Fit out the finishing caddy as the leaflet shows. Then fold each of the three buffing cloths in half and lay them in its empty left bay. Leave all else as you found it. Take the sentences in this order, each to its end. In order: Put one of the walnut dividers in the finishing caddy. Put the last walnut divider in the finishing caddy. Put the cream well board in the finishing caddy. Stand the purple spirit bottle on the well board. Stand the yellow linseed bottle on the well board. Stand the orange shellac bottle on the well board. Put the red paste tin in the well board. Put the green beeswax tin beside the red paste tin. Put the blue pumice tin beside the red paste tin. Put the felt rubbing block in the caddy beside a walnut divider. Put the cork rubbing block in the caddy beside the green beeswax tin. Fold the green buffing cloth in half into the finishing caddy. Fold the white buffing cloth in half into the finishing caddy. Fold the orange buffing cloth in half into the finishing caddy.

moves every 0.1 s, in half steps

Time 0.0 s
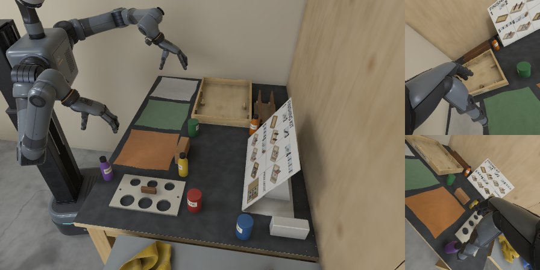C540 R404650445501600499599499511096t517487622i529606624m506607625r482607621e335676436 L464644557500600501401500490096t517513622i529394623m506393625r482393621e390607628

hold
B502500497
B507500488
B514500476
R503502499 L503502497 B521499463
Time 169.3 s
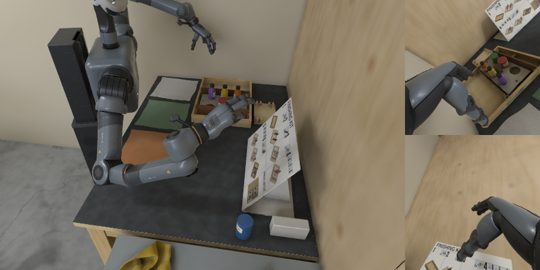C540 R527616420570528565551416481096t517487622i529606623m506607625r487540567e415676411 L500644610499600500407499537096t517513622i529395624m506393624r487460567e392574624

R547532335559554495500e481500503
R538556329548560506500e479494497
R531558352521560512500e478478480
R523532403486550518500e480460465
R521516448463538525500e484452458
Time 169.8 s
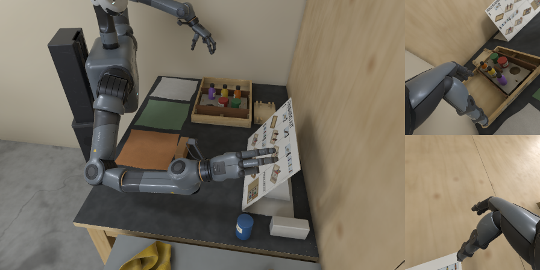C540 R538625381593514534533429438096t517487622i529606623m506607625r487540567e410671407 L500644610499600500407499537096t517513622i529395624m506393624r487460567e392574624

R521514468455530528500e486446457
R522526475456524535500e489446460
R522536479456520540500e493444462
R519552487456516546500e496444465
R512558488457512549500e499444469
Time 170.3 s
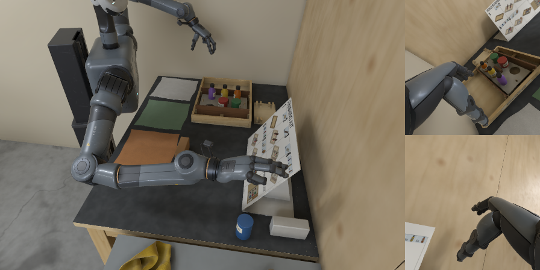C540 R544635371585553495547420463096t517487622i529606623m506607625r487540567e408657397 L500644610499600500407499537096t517513622i529395624m506393624r487460567e392574624

R508564492457506553500e501444472
R500568496461502555500e504446476
R492572494469500556500e507450479
R483570484485504554500e511462485
R477558479504510545500e515478491
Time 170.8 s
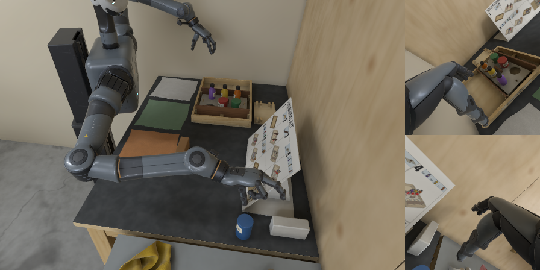C540 R542655368550582472581444483096t517487622i529606623m506607625r487540567e410644391 L500644610499600500407499537096t517513622i529395624m506393624r487460567e392574624

R472548483519514537500e516488494
R472540494525514533500e515494496
R472534505524510530500e514496498
R473530512522504529500e514496498
R476526515519500526500e514496498
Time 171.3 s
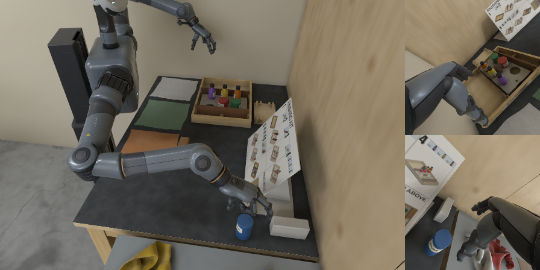C540 R535667367522596484591474468096t517487622i529606623m506607625r487540567e413642390 L500644610499600500407499537096t517513622i529395624m506393624r487460567e392574624

R479520519518498523500e512498499
R479516519515498520500e509500500
R484512517512498516500
R487508514510498513500
R491506509506498507500
